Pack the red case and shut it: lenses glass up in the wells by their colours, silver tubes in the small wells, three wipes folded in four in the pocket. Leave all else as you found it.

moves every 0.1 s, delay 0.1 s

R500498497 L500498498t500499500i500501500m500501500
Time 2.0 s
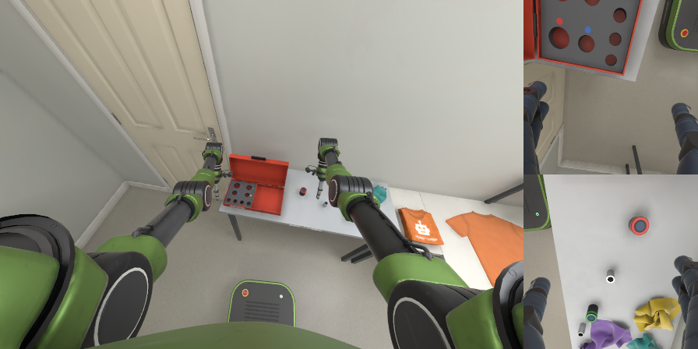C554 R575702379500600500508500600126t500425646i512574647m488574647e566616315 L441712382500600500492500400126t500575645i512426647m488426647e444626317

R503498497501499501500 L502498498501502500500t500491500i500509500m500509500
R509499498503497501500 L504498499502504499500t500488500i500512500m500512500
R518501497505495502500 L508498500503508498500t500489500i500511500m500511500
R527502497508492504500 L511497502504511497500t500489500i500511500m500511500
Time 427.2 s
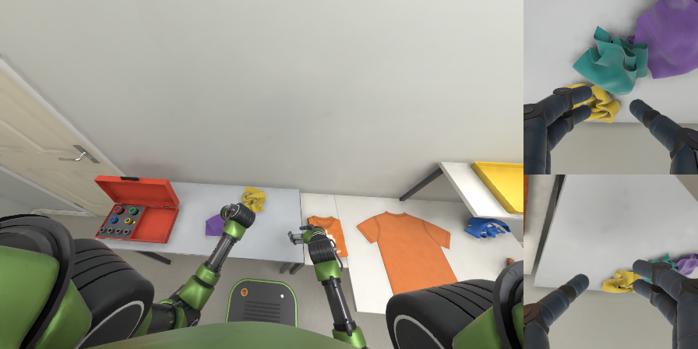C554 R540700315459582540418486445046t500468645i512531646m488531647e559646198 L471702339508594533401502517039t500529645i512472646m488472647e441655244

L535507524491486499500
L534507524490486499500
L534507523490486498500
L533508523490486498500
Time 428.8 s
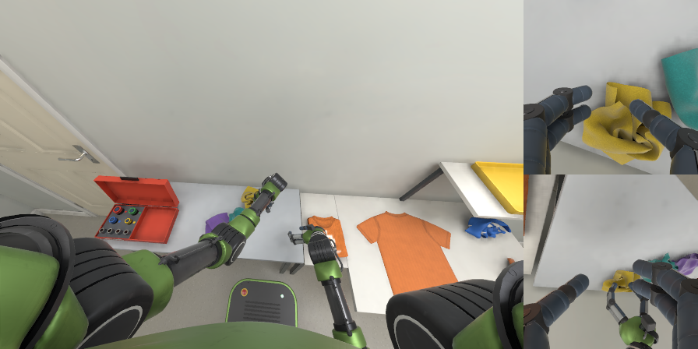C554 R537697314459582540417486445046t500468645i512531646m488531647e557643196 L498717357502600508404504472039t500529645i512472646m488472647e468640287

L500503501t500496500i500504500m500504500
L500506503499500500500t500495500i500505500m500505500
L501510504498500500500m500505500
L501512505498500500500t500495499i500504499m500504499
L501514504498500500500t500499500i500501500m500501500
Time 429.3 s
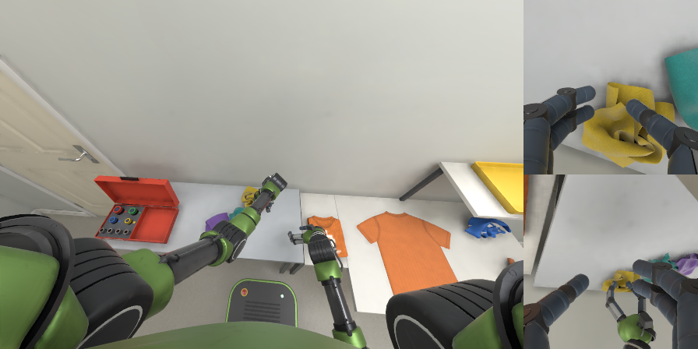C554 R537697314459582540417486445046t500468645i512531646m488531647e557643196 L499719358502600507404504472030t500524645i512477646m488477647e470637291

L501513503
L500514501499500500500
L500514499
L500512499
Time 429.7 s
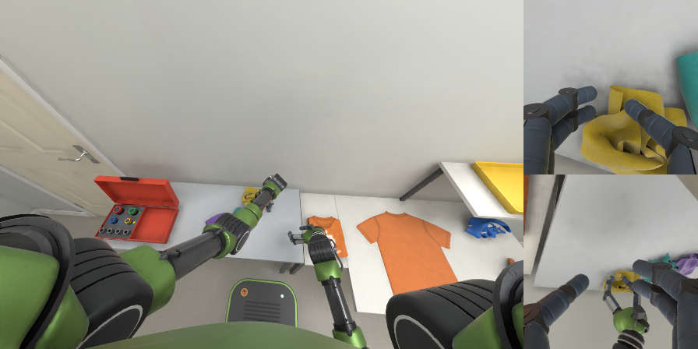C554 R537697314459582540417486445046t500468645i512531646m488531647e557643196 L499725359502600505404503472029t500523645i512477646m488477646e472634295

L499509499
hold
hold
hold
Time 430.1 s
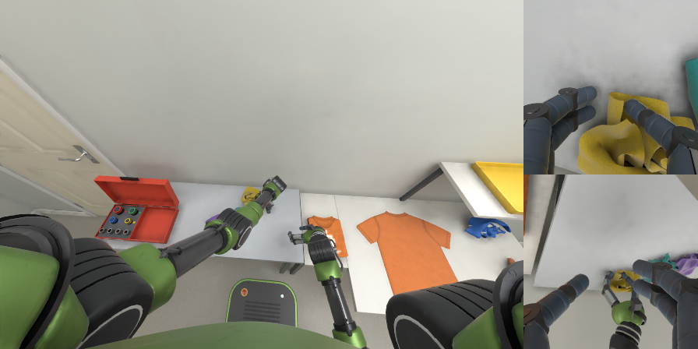C554 R537697314459582540417486445046t500468645i512531646m488531647e557643196 L499728359502600505404503472029t500523645i512477646m488477646e473632297

Lt500496500i500504500m500504500
Lm500505500
Lt500496500i500504500m500505500
Lt500496500i500504500m500505500
Lt500496500i500504500m500505500
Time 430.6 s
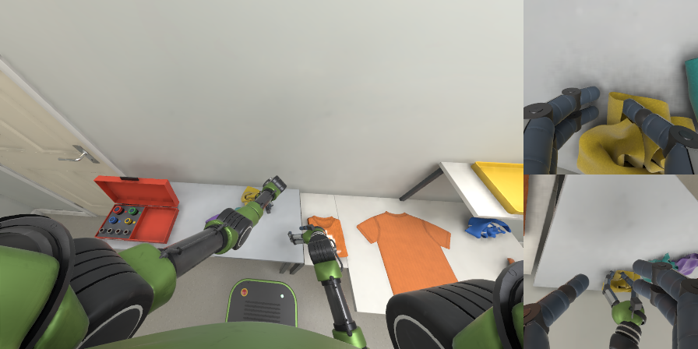C554 R537697314459582540417486445046t500468645i512531646m488531647e557643196 L499728359502600505404503472020t500519645i512481646m488482647e473633297

Lt500496500i500504500m500505500
Lt500496500i500504500m500505500
Lt500496500i500504500m500505500
Lt500496500i500504500m500505500
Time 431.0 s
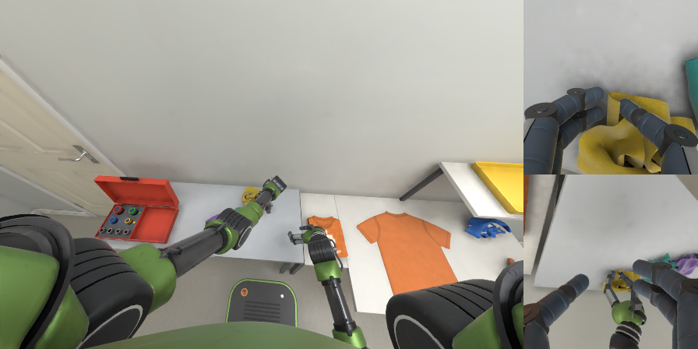C554 R537697314459582540417486445046t500468645i512531646m488531647e557643196 L499728359502600505404503472010t500514645i512486646m488488647e473633297

Lt500496500i500505500m500505500
Lt500496500i500505500m500505500
Lt500496500i500505500m500505500
Lt500496500i500505500m500505500
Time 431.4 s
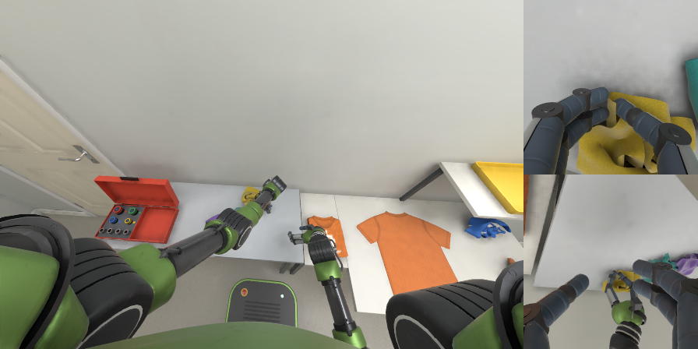C554 R537697314459582540417486445046t500468645i512531646m488531647e557643196 L499728359502600505404503472001t500510645i512490647m488492647e473633297

Lt500496500i500505500m500505500
Lt500495500i500505500m500505500
Lt500494500i500506500m500505499
Lt500494497i500505498m500506497
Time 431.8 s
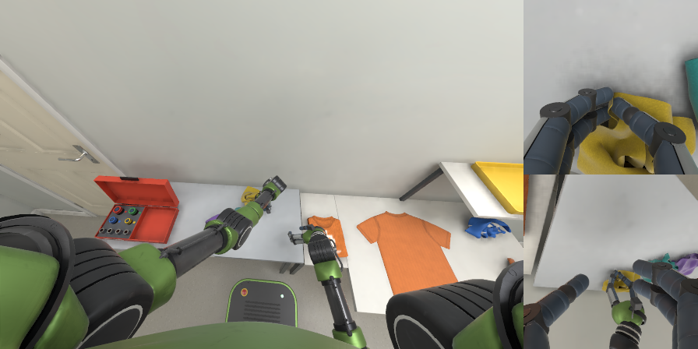C554 R537697314459582540417486445046t500468645i512531646m488531647e557643196 L499728359502600505404503472000t500508647i512494648m488495649e473633297

Lt500485492i500512494m500514493
Lt500477487i500519490m500520490
Lt500476486i500519490m500521489
hold
Lt500477487m500519490
hold
L499495499501502500500
L499490500502503501500
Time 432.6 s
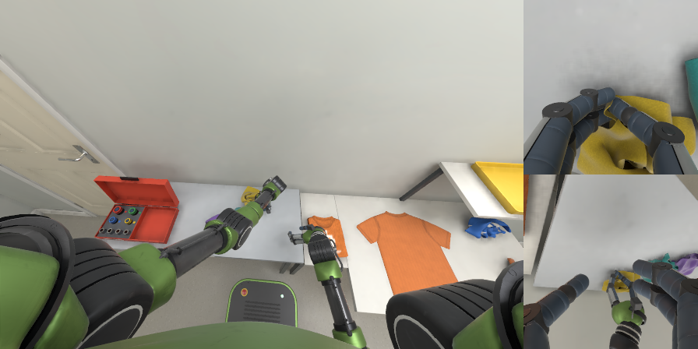C554 R537697314459582540417486445046t500468645i512531646m488531647e557643196 L499728359502600505404503472000t500506646i512496647m488498647e473633296

L499483500503506501500
L498477501504508500500
L497471500505510500500
L497467500506512500500
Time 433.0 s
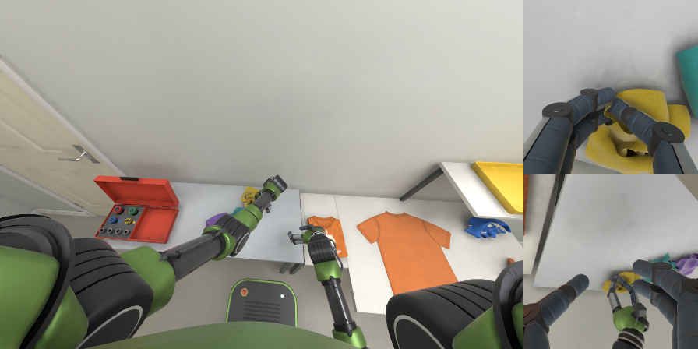C554 R537697314459582540417486445046t500468645i512531646m488531647e557643196 L499721360502600508402503480000t500506646i512496647m488498647e469638289

L497466500506512501500
L498466499506513501500
L498468498505514502500
L498471496504515502500
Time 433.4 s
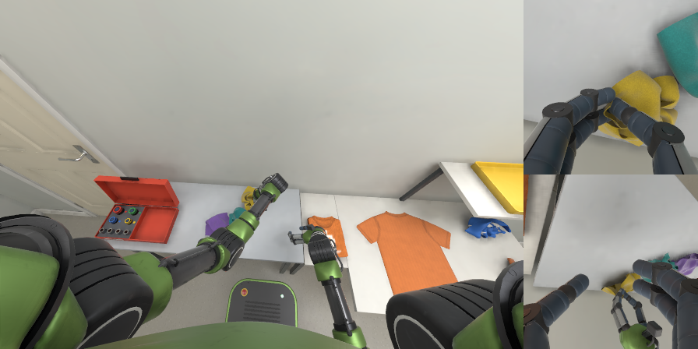C554 R537697314459582540417486445046t500468645i512531646m488531647e557643196 L498711360503599515400504493000t500506646i512496647m488498647e466642283

L498473495502515503500
L499474495502516503500
L499474494502516503500
L499475494502516503500
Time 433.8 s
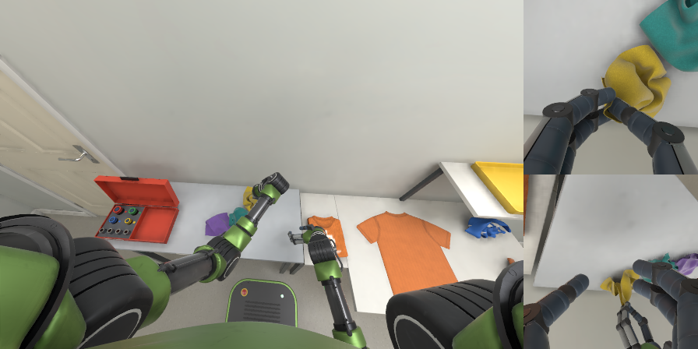C554 R537697314459582540417486445046t500468645i512531646m488531647e557643196 L498700359503598518401500515000t500506646i512496647m488498647e462646276

L499475493501516503500
L499475493501517503500
L499475493501517503500
L499475493502516503500
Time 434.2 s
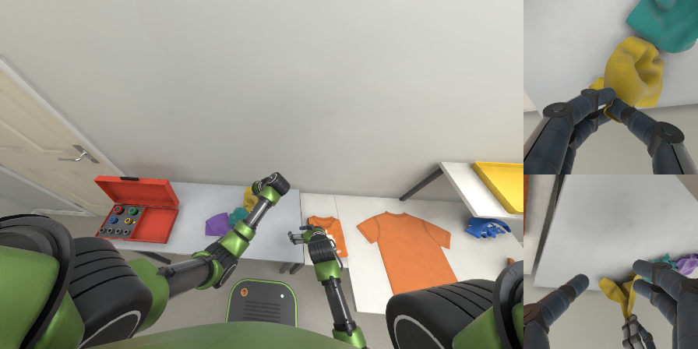C554 R537697314459582540417486445046t500468645i512531646m488531647e557643196 L498692357503598519405497532000t500505646i512497647m488497647e460647273

L499475492502516503500
L499475491501516503500
L500475491501516503500
L500476490501516503500
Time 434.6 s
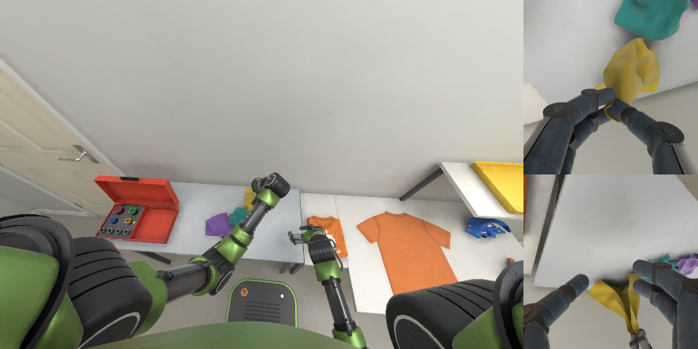C554 R537697314459582540417486445046t500468645i512531646m488531647e557643196 L497682354503598520416492553000t500505645i512497647m488497647e458649268

L501475489499516503500
L502473487498516503500
L503472485497516503500
L503472484496516503500
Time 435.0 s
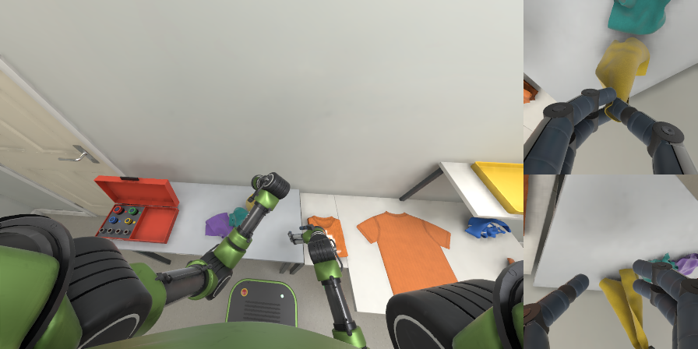C554 R539700315459582540418486445046t500468645i512531646m488531647e559646197 L500675351504598518428490569000t500505645i512497647m488497647e459652267

L503473484496516503500
L503473483496516503500
L504473483496516503500
L504473483496516503500
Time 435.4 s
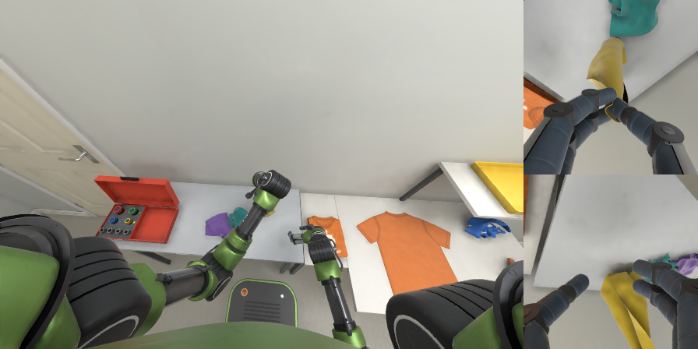C554 R539700315459582540418486445046t500468645i512531646m488531647e559646197 L501666345503599513443491582000t500505645i512497647m488497647e459652266

L504475485496515502500
L503478487497513502500
L502483490498509501500
L501488492498506501500
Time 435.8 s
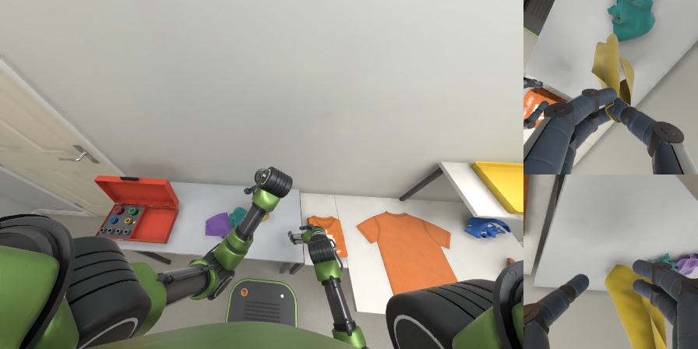C554 R539700315459582540418486445046t500468645i512531646m488531647e559646197 L502658341502600508458493590000t500505645i512498647m488497647e461652267

L500493495499504500500
hold
hold
hold
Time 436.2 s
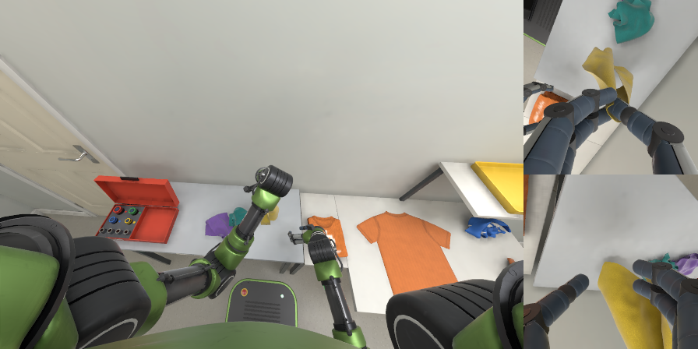C554 R539700315459582540418486445046t500468645i512531646m488531647e559646197 L503655339501600507463494593000t500505645i512498647m488497647e461652268

hold
hold
hold
hold
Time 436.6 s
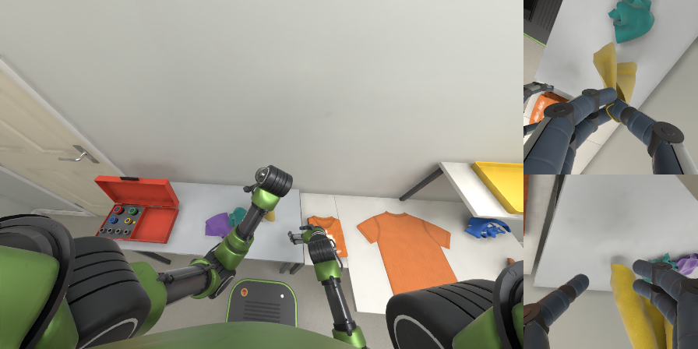C554 R539700315459582540418486445046t500468645i512531646m488531647e559646197 L503655339501600507463494593000t500505645i512498647m488497647e461652268

hold
hold
hold
hold
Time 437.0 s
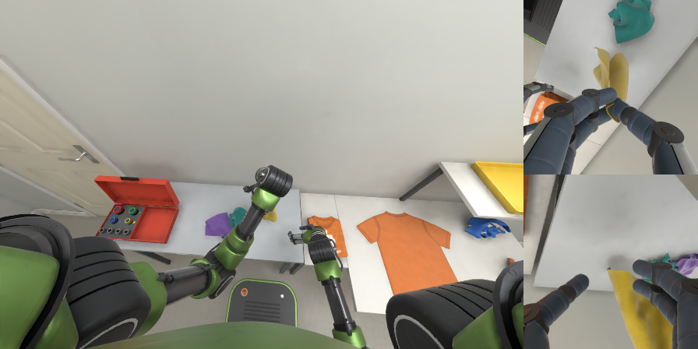C554 R539700315459582540418486445046t500468645i512531646m488531647e559646197 L503655339501600507463494593000t500505645i512498647m488497647e461652268

hold
hold
hold
hold
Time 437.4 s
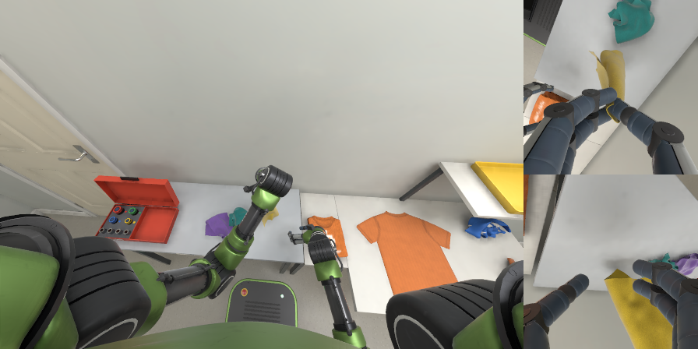C554 R539700315459582540418486445046t500468645i512531646m488531647e559646197 L503655339501600507463494593000t500505645i512498647m488497647e461652268

hold
hold
hold
hold
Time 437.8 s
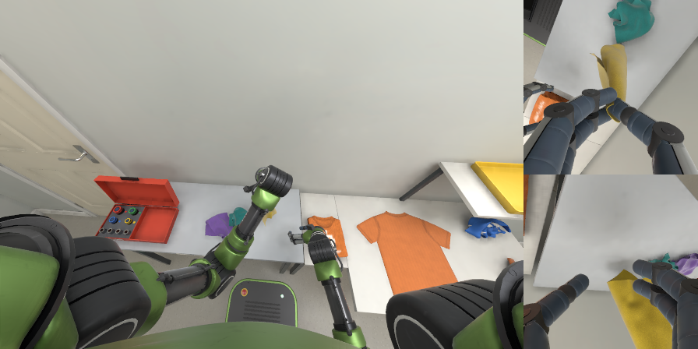C554 R539700315459582540418486445046t500468645i512531646m488531647e559646197 L503655339501600507463494593000t500505645i512498647m488497647e461652268

hold
hold
hold
hold
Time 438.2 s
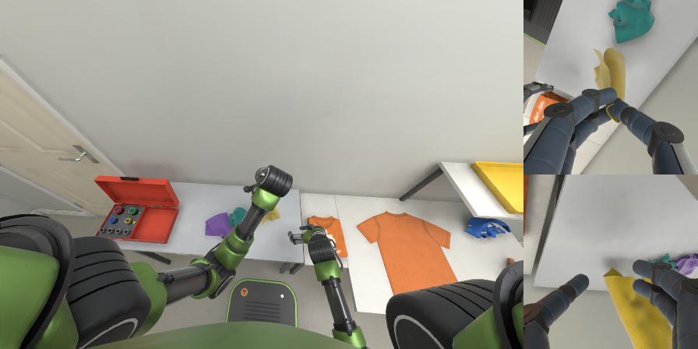C554 R539700315459582540418486445046t500468645i512531646m488531647e559646197 L503655339501600507463494593000t500505645i512498647m488497647e461652268

hold
hold
hold
hold
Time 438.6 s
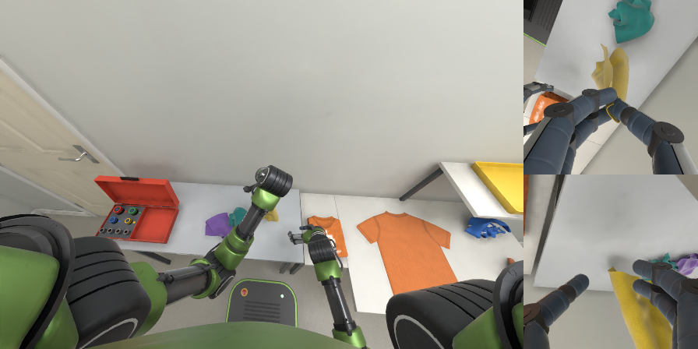C554 R539700315459582540418486445046t500468645i512531646m488531647e559646197 L503655339501600507463494593000t500505645i512498647m488497647e461652268

hold
hold
hold
hold
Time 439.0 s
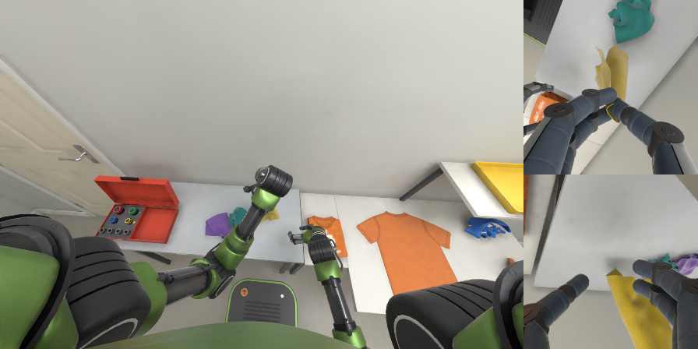C554 R539700315459582540418486445046t500468645i512531646m488531647e559646197 L503655339501600507463494593000t500505645i512498647m488497647e461652268

hold
hold
hold
hold
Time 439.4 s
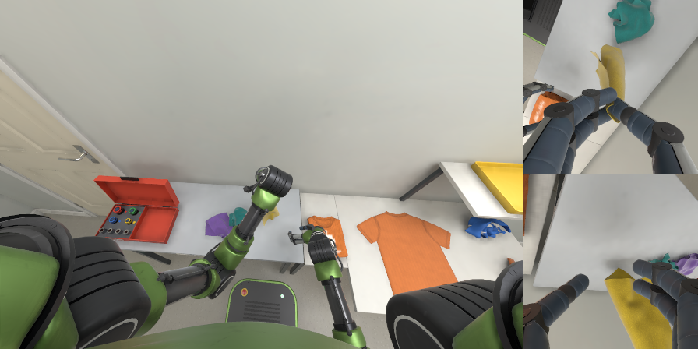C554 R539700315459582540418486445046t500468645i512531646m488531647e559646197 L503655339501600507463494593000t500505645i512498647m488497647e461652268

hold
hold
hold
hold
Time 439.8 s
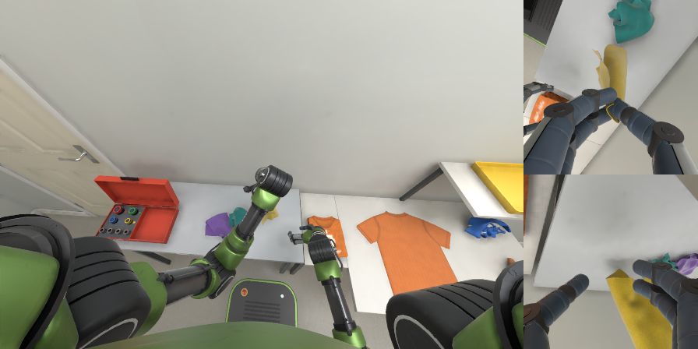C554 R539700315459582540418486445046t500468645i512531646m488531647e559646197 L503655339501600507463494593000t500505645i512498647m488497647e461652268

hold
hold
hold
hold
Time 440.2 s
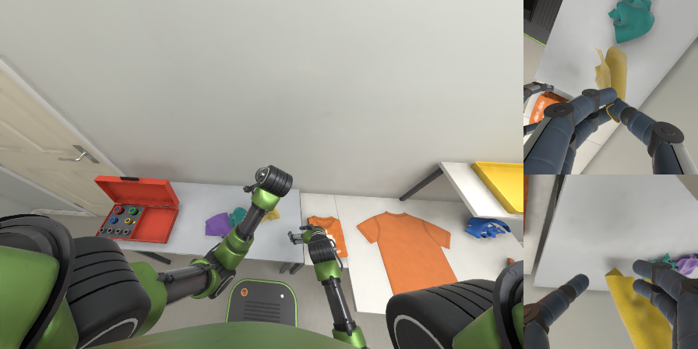C554 R539700315459582540418486445046t500468645i512531646m488531647e559646197 L503655339501600507463494593000t500505645i512498647m488497647e461652268

hold
hold
hold
hold
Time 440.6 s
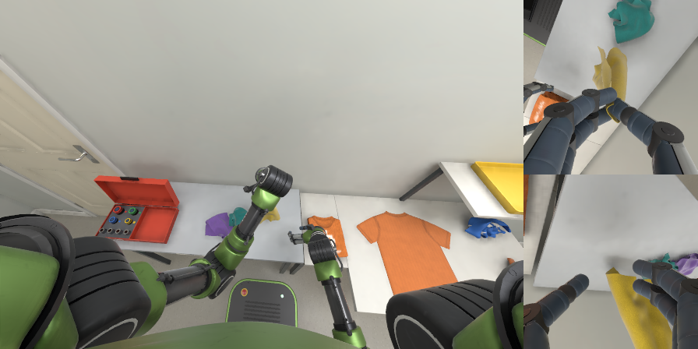C554 R539700315459582540418486445046t500468645i512531646m488531647e559646197 L503655339501600507463494593000t500505645i512498647m488497647e461652268

hold
hold
hold
hold
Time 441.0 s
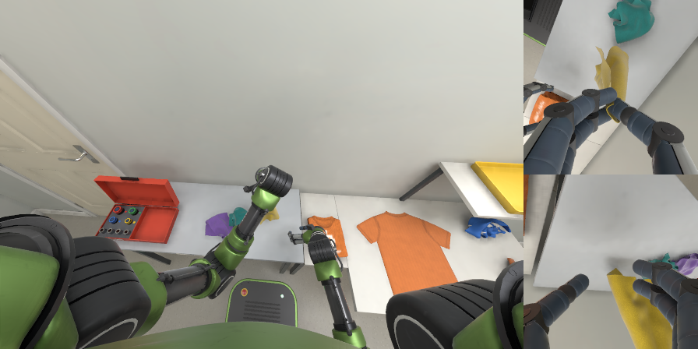C554 R539700315459582540418486445046t500468645i512531646m488531647e559646197 L503655339501600507463494593000t500505645i512498647m488497647e461652268

hold
hold
hold
hold
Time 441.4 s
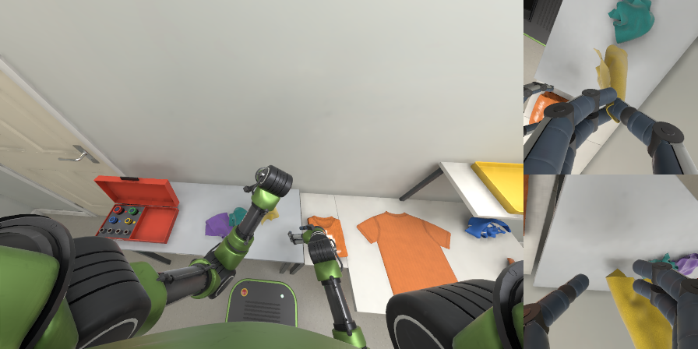C554 R539700315459582540418486445046t500468645i512531646m488531647e559646197 L503655339501600507463494593000t500505645i512498647m488497647e461652268

hold
hold
hold
hold
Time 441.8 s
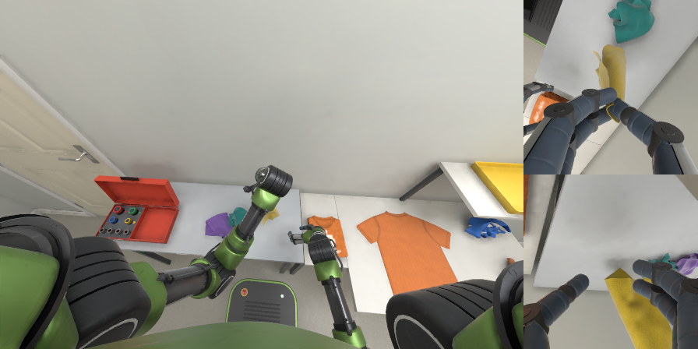C554 R539700315459582540418486445046t500468645i512531646m488531647e559646197 L503655339501600507463494593000t500505645i512498647m488497647e461652268

hold
R498500499501501500500m500499500 L499499499500499500500
R497500499502501500500t500505499i500497499m500496499 L499499499501498499500
R495501499503502500500t500502500i500498500m500498500 L500499499501497498500
R494501499505503501500t500506499i500496500m500495499 L499499499502496497500
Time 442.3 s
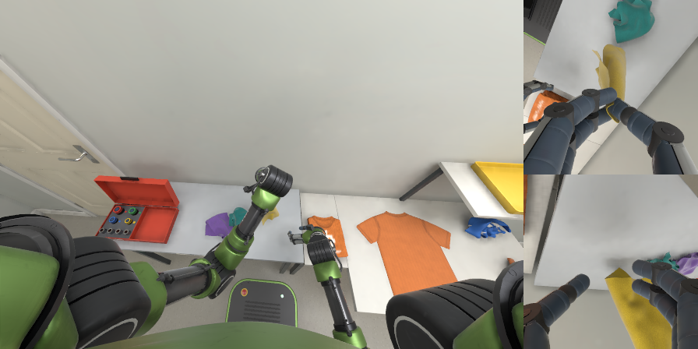C554 R539700315460581542417487446041t500471645i512529646m488529646e560646197 L503655339502600507461494592000t500505645i512498647m488497647e461652268

R492502499506504501500t500499500i500500501m500501500 L499498500502494496500
R491502499507505501500m500501500 L499498500503493495500
R491502499506505501500t500497501 L499499500503493495500
R491502500507505501500 L499499500502493495500
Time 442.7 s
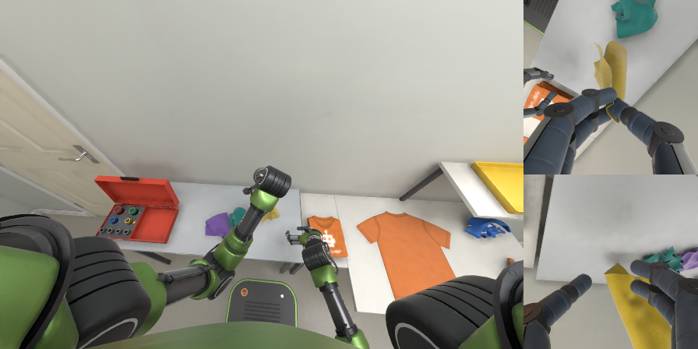C554 R536701315461578550414490449041t500471645i512529647m488528646e564645196 L503654339506599510455494589000t500505645i512497647m488497647e461652267

R491502500507505501500 L499499500502493495500
R490502499507505501500 L499499500502493495500
R490502499507505501500 L499499500503493496500
R490502499507504501500 L499498500503493496500
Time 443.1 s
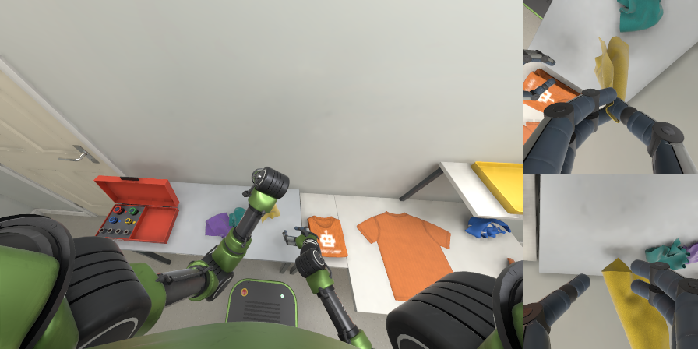C554 R533701316464572559411493455042t500469646i512529647m488529646e572644197 L503654340512598514446494584000t500505645i512497647m488497647e459652266

R491502500507504501500 L499498500503493495500
R491502500507505502500 L499498500502493495500
R491502500506505501500 L499499501502493495500
R490502500507505501500 L499499501502493495500
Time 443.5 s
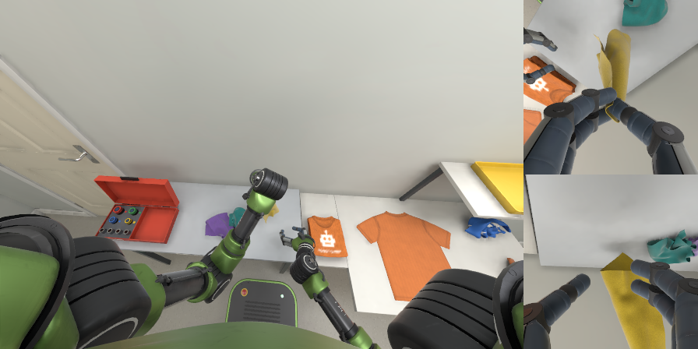C554 R530702316467566567409495459042t500469646i512529647m488529646e577644201 L503654340516597518439495579000t500505645i512497647m488497647e459653265

R490502500507505501500 L499499501503493495500
R490502500507505501500 L499499500503493495500
R491502500506505501500 L499499500503493496500
R490502500506504501500 L499499500502493496500
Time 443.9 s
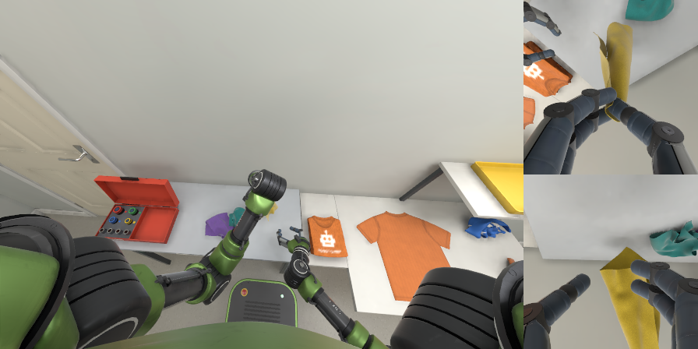C554 R527703317470561574407497464042t500469646i512529647m488529646e580645205 L503654341520595522433497574000t500505645i512497647m488497647e458653264

R490502499507504501500 L499498500502494495500
R490502500507504501500 L499498500502494495500
R491502500507505501500 L499499500503493495500
R491502500507505501500 L499499500503493495500
